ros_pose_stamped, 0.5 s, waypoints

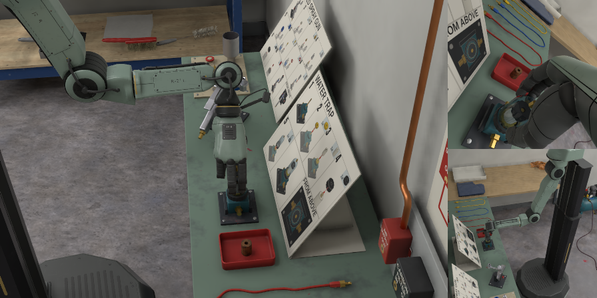R 536 -182 110, -1 1 -100, -24 -97 0, 54, tips 19 19 149, 31 92 150, 8 92 150, -14 49 78. Camera 261 -1350 1226, 16 75 -65, 97 -23 -3
pose: {position: {x: 0.5362, y: -0.1817, z: 0.1102}, orientation: {x: -0.993, y: 0.121, z: 0.004, w: 0.002}}
gripper: {position: 0.0538}
thumb: {thumb_x: 0.0194, thumb_y: 0.0194, thumb_z: 0.1487}
index: {index_x: 0.0312, index_y: 0.0922, index_z: 0.1501}
middle: {middle_x: 0.0078, middle_y: 0.0925, middle_z: 0.1501}
ring: {ring_x: -0.0136, ring_y: 0.0486, ring_z: 0.0777}

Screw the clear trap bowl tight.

pose: {position: {x: 0.5360, y: -0.1818, z: 0.1109}, orientation: {x: -0.966, y: -0.260, z: 0.000, w: 0.000}}
gripper: {position: 0.0537}
index: {index_x: 0.0312, index_y: 0.0923, index_z: 0.1501}
middle: {middle_x: 0.0078, middle_y: 0.0926, middle_z: 0.1500}
ring: {ring_x: -0.0136, ring_y: 0.0480, ring_z: 0.0789}
